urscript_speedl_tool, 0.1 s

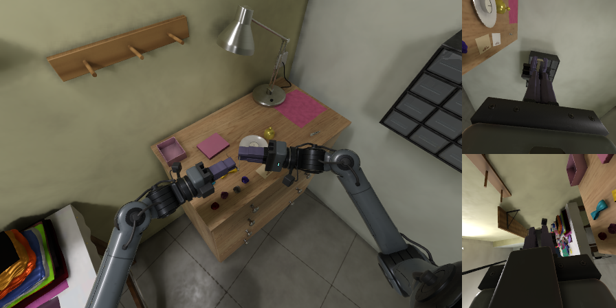R 35 523 375, -99 1 13, 1 100 -1, 13. L -4 521 336, 83 0 55, 0 -100 0, 6. Base. Head -37 55. Camera 722, 0 81 58, 100 0 0

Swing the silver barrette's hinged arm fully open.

speedl(in_tool([0.000, -0.007, -0.017, 0.00, 0.25, 0.00]), a=5) # right
rq_move(255) # right
speedl(in_tool([0.001, 0.005, -0.014, -0.02, 0.35, -0.01]), a=5) # left
rq_move(255) # left
set_base([0.000, 0.000, 0.00])
set_head([0.00, 0.00])
